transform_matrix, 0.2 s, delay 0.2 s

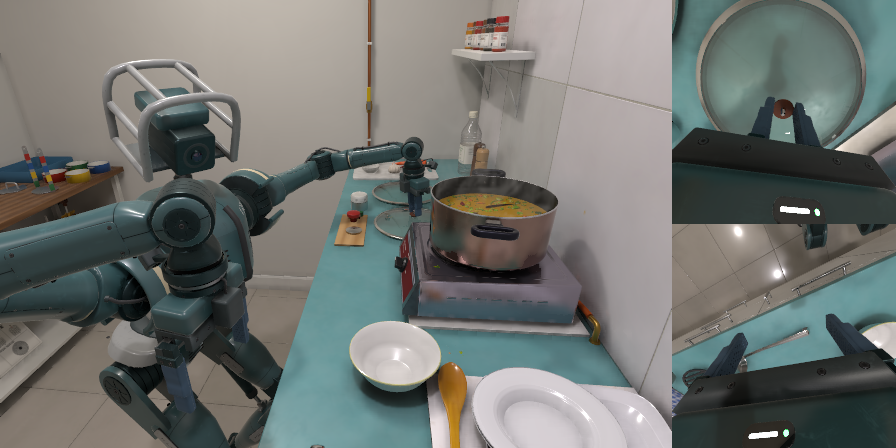R 325 -347 1046, 0 0 -100, 0 100 0, 110. L 449 562 904, 8 6 -100, 63 -78 0, 27. Base. Camera 603 -660 1411, -30 86 -41, 95 32 -3
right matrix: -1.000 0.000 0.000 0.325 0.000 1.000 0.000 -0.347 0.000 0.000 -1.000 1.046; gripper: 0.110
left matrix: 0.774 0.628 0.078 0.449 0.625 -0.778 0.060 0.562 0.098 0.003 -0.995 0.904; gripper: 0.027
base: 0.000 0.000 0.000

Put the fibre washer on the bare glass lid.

left matrix: 0.774 0.628 0.078 0.449 0.625 -0.778 0.059 0.562 0.098 0.003 -0.995 0.894; gripper: 0.000
